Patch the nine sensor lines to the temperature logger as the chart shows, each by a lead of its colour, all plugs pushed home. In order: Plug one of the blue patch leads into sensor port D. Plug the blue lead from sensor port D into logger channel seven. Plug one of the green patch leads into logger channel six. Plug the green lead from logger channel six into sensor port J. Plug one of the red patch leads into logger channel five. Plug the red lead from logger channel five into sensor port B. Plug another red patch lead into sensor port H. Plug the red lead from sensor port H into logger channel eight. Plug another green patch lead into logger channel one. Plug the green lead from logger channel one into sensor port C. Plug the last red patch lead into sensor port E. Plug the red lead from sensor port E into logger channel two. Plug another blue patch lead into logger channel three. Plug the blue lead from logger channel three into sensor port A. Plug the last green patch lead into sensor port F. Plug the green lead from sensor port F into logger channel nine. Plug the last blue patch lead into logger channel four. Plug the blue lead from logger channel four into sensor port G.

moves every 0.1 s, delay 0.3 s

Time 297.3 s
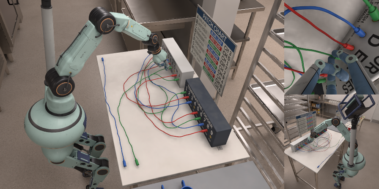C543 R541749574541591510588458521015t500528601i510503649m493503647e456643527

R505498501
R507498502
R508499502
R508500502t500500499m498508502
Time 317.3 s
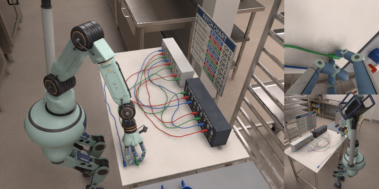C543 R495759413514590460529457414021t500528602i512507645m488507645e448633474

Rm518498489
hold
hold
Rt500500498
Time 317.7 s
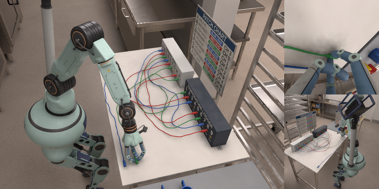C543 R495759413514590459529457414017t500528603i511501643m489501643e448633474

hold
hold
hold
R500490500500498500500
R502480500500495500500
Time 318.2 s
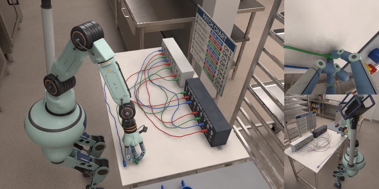C543 R495759413514590459529457414017t500528601i511501643m489502642e448633474

R509477502500490500500
R517479505500486500500
R526485508500484500500
R531492509500482500500
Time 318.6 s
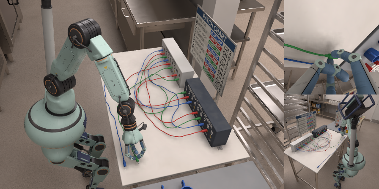C543 R497752413517590461536457417017t500528601i511501643m489502642e444630477

R534495509500481500500
R534496510500481500500
R534495510500481500500
R534495510500480499500
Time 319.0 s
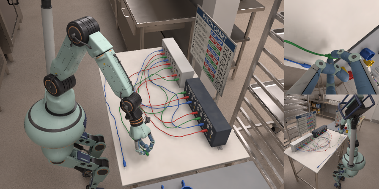C543 R510748417527590467556457429017t500528601i511501643m489502642e445630478

R534496510500480499500
R534495509500481499500
R534495509500481500500
R534495510500481500500
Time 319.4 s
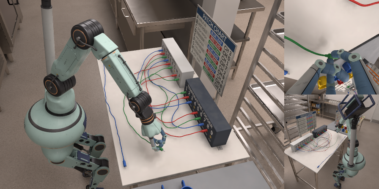C543 R525746422535590476574457449017t500528601i511501643m489502642e449633476

R534495510500481499500
R534495509500481499500
R534495509500481499500
R535496509501481499500
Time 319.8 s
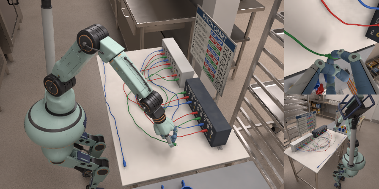C543 R540744426541590487586457472017t500528601i511501643m489502642e455638474

R534496509501481499500
R535497509500481499500
R535503509500484499500
R533510508500487500500
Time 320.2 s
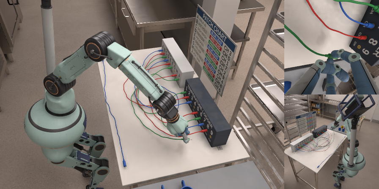C543 R556742430543590500590457498017t500528601i511501643m489502642e462645470

R526512506500491500500
R517511504500495499500
R508506502500497499500
R502501501500499499500
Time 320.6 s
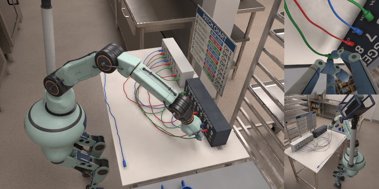C543 R570745434542590508589457516017t500528601i511501643m489502642e471657467

R500500500
hold
hold
R504503501
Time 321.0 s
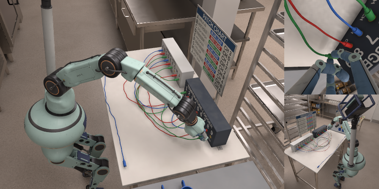C543 R572746435543590510588456518017t500528601i511501643m489502642e473660466

R508506502499501500500
R509505502
R508502502
R507501502
R506501502
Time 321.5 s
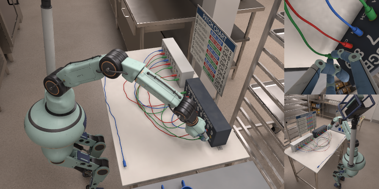C543 R574748435543590509588456518017t500528601i511501643m489502642e474662466

R506500502
R506499502
R506499502
R506500501
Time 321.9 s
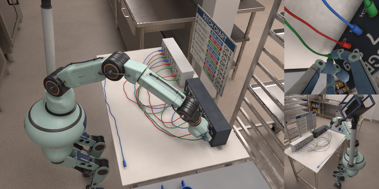C543 R577749436543590508588456518017t500528601i511501643m489501642e476665466

R505501501
hold
R500500500
R498500500
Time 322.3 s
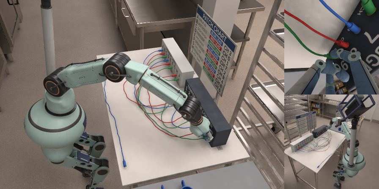C543 R579748436543590508588457518017t500528601i511498642m489499641e477667466

hold
hold
hold
hold
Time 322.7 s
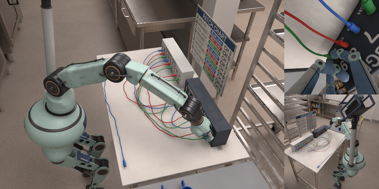C543 R579749436543590508588456518017t500528601i511499642m489500642e477666466

Rt500500499i502503499m499503498
Ri508504499m492504499
Ri508504499m492504499
Rt500500501i508504499m492504499
Ri505506503m496505503
Rt500500502i500505504m501504504
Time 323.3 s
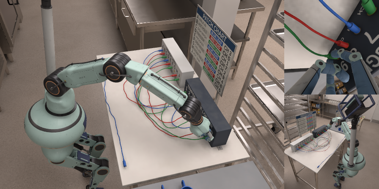C543 R579748436543590508588456518022t500528600i514502641m486503640e477666466

Rt500500502i496503503m505502503
Ri497502503m504501503
Rm501501503
hold
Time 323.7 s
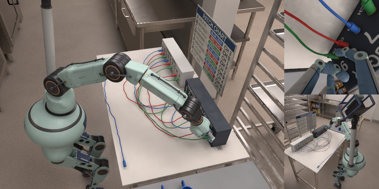C543 R579748436543590508588456518031t500528601i519508644m481508643e477666466

hold
R495501498500499500500
R489501497500498501500
R488501497500498501500
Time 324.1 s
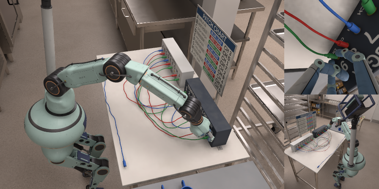C543 R579748436543590508588456518029t500528602i517509646m483509647e477666466

R491501498500498501500
R495501499
R498501500500499500500
hold
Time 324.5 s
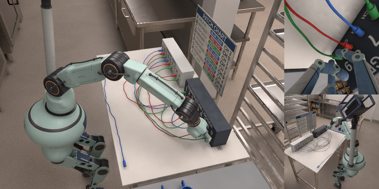C543 R574749435542590509588457521029t500528602i517509646m483509647e475663466

hold
Ri492496501m509496500
Rm508496501
Ri492496500m508495500
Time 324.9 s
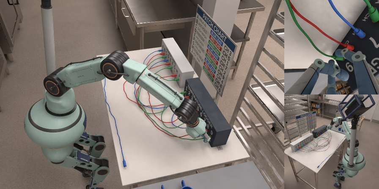C543 R574749435542590510588457521029t500528602i517509646m483509647e475663466

Ri493496499m506496499
Ri490496497m509495497
Ri489496497m511496496
Ri487496496m513496495
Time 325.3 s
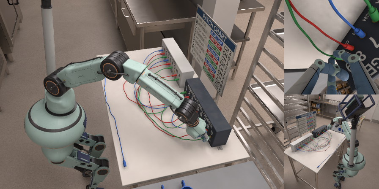C543 R574749435542590510588457521018t500528602i510505647m490505648e475663466

R500500500t500500499i486497494m514497494
Rt500500498i485497492m515498492
Ri486500493m515500492
hold
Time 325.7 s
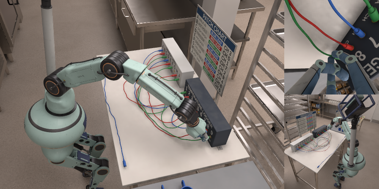C543 R574749435542590510588457521015t500528602i508503648m491503648e475663466

hold
R501499500
R502498500
R504498501
R507499502
R508499502t500500502i498502499m502502500
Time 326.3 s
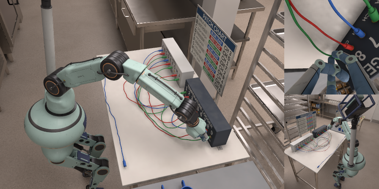C543 R574749435542590510588457521015t500528600i508503648m492503647e475663466

R509498503t500500499i497505498m503505500
R509499503i496509498m505509500
R509500503i494513498m506513499
Ri495514500m505514501
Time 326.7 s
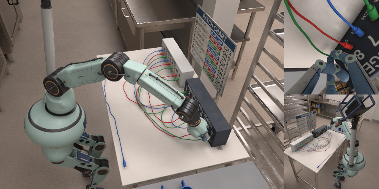C543 R575748435541591510588458521015t500528601i509499647m491500646e476665466

Rt500500501i494513501m503515501
hold
R506499502
hold
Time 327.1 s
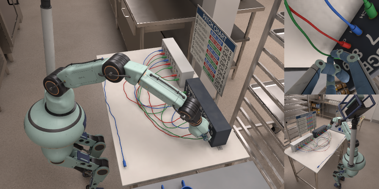C543 R577748436541591510588458521015t500528600i510501645m492501646e476666466

Rt500500502i508505500m492505500
hold
Rt500500499i507505499m492505499
Ri508506500m492505499
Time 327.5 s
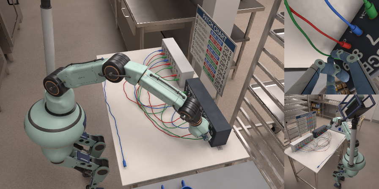C543 R577748436541591510588458521015t500528601i509501646m491502646e476666466

Ri503504501m496504501
Ri500503502m499503502
Rm502501502
Rt500500501
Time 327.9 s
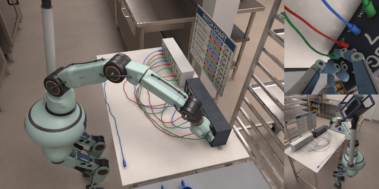C543 R578748436542590510588457521029t500528600i518507645m482507644e477667466

hold
Rt500500502i499500500
hold
hold
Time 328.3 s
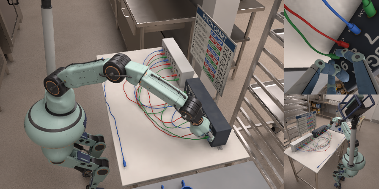C543 R578748436542590510588457521029t500528602i517509647m483509646e477666466

R494492499500502500500
R487484497500505500500
R477480495500508500500
R469482494500512501500
R463490492500516501500
R460497491500518500500
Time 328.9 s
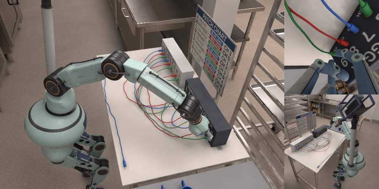C543 R574744435542590508589457517029t500528602i517509647m483509646e472658468

R458501491500519500500
R458502492500519501500
R459502491500519501500
R459502491500518501500
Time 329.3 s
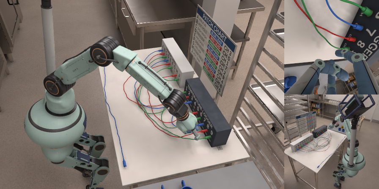C543 R558740431543590497590456495028t500528602i517509647m483509646e461644472

R458502491500519501500
R459502492500519501500
R460502491500519501500
R460502491500519501500
